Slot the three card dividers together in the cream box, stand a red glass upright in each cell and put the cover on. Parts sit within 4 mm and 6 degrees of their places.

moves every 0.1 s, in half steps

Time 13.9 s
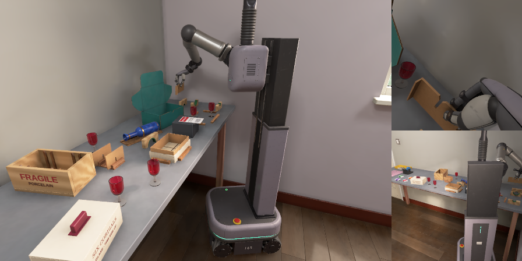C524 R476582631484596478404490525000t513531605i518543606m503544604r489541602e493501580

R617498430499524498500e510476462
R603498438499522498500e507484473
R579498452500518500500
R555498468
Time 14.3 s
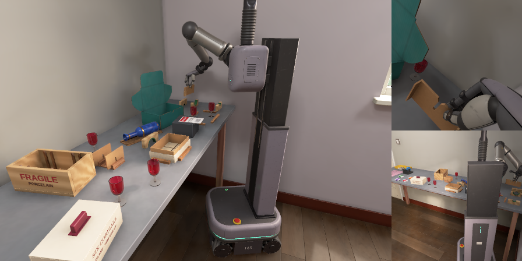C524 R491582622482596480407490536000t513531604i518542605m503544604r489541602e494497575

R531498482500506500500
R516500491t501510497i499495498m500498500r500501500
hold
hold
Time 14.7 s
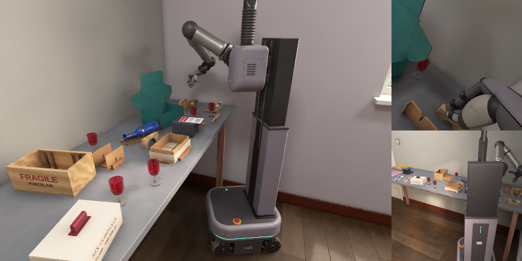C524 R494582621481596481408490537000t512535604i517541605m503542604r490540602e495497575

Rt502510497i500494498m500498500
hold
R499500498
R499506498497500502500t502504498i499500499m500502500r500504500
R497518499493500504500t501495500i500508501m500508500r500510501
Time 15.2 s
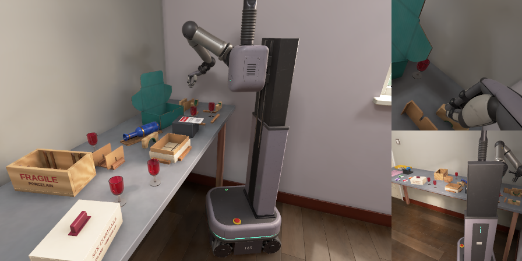C524 R494582621481596480408490537000t512536604i519541605m503542605r490541602e494497575

R493536500486500508500t500488500i500514501m500511501r500513501
R489556502478498513500t501489501m500511501r500510500
R485574502470496515500i500511500r500506500
R482582501467496519500i499504499r500503500
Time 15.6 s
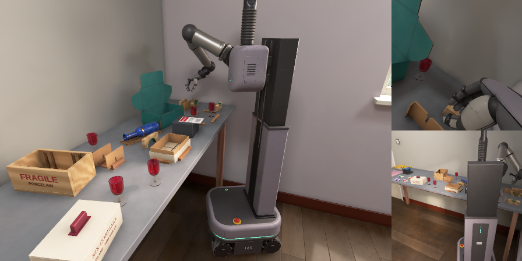C524 R492590621476593470408489538017t513525604i518554606m503554605r490554602e494501586

R484584500469498518500
R486580499472498516500
R490570499481498511500
R494558501488500507500t500505500i500495500m500495500r500495500
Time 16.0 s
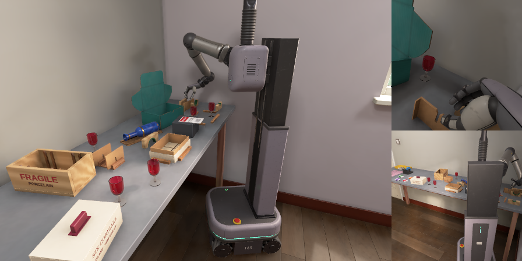C524 R490602620469584456408487538019t513524605i517555606m503555605r490555602e495512601

R497546499t500506500i500494500
R500536500i500494500m500495500r500494500
R501522497t500505500i500494500m500494500r500494500
Rt500505500i500494500m500494500r500494500
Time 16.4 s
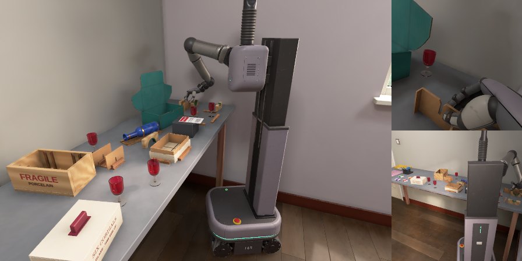C524 R489609621468583454409486539007t513529605i517548606m503549606r489549602e495517605

R501504497t499505500i500493500m500494500r500494500
Ri500496500m500495500r500495500
Rt500505498i500495498m500499499r500494500
Rt501511495i499493496m500499498
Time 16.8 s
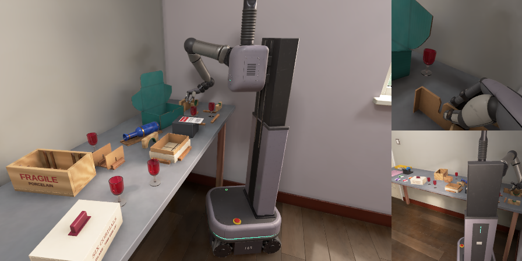C524 R489609621468583454409486539000t513532605i518545606m503544606r489542603e495518605

Rt501515494i499490496m501498498
Ri499491496r501497498
R502496499i500490496m500497499r501496498
R502488499
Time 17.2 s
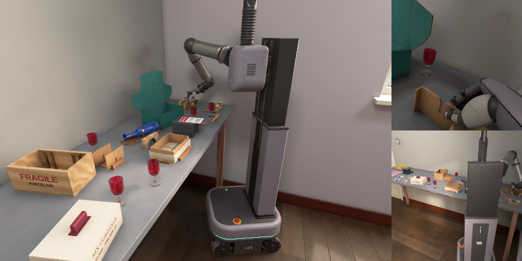C524 R489610621468583454409486539000t513533604i517545606m504544605r489541603e495518605

R502476499
R501454497e496472477
R501432497
R501410497
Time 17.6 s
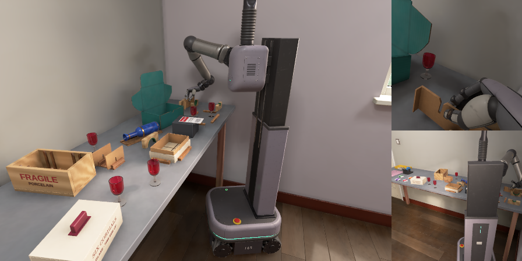C524 R489606621468583454409486539000t514532604i519545606m503544605r489541603e495514602

R503398501
R507396500
R511404503
R511422503
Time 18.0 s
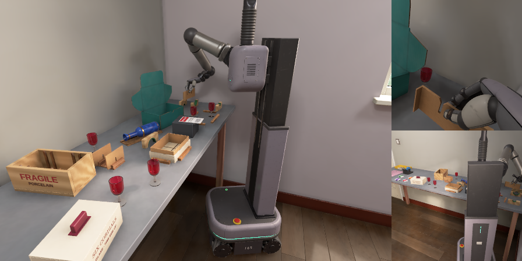C524 R490591621468583454409486539000t514532604i519545606m503543605r489540603e496503595

R510444501
R504468500
hold
hold
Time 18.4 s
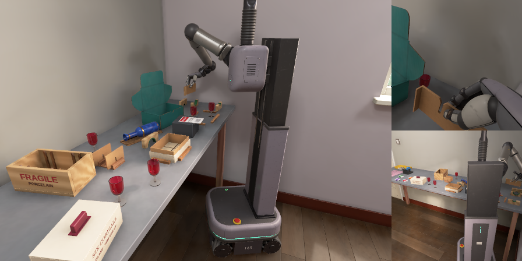C524 R491582621468583454409486539000t514532604i519545606m503543605r489540603e497499592

Rm501499499
hold
hold
B500501503
B500505513
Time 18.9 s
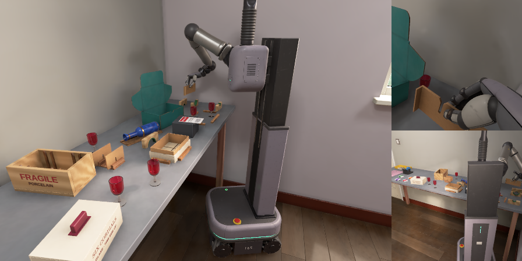C524 R491582621468583453409486538000t514532604i519545606m504544605r489540603e497499592

R501498497 B499511528
B498518543
B497523555
Ri498490496m500499500r501496498 B497526565
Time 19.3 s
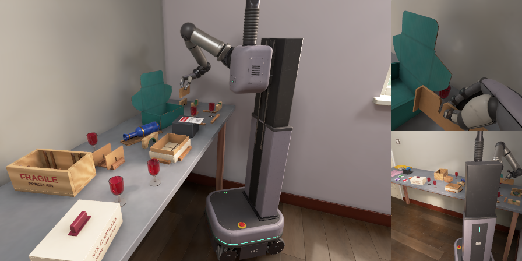C524 R482582601475583450404486526000t514532604i519545606m504544605r489540603e492499576

B497529573
B496530577
B496531578
B496530575
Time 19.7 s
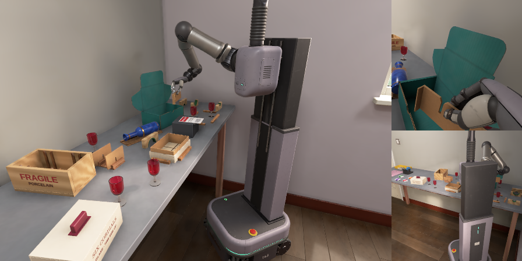C524 R472582567486583446401486505000t514533604i517545606m504544605r490539602e488499546

B497528570
B497524561
B498519550
B498514536
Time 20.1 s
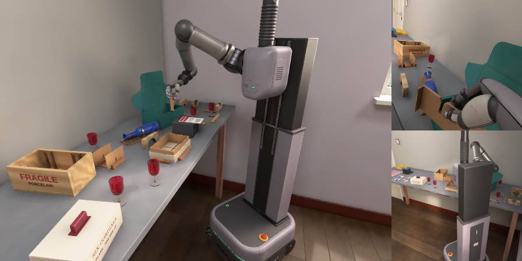C524 R469582540495583444402486488000t514533604i517545606m504544605r490539602e489499520

B499509522
hold
hold
hold
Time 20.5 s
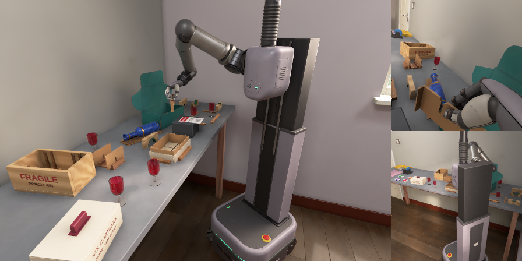C524 R469582537497583444402486486000t514533604i517545606m504544605r490539602e490499515

hold
hold
hold
Re507484519
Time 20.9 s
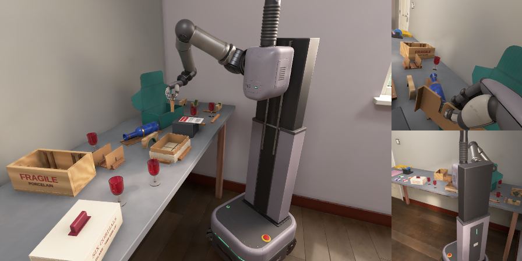C524 R469582537497583444402486486000t514533604i517545606m504544605r490539602e490499515

Re517464541
Re526446561
Re533442573
Re538444577
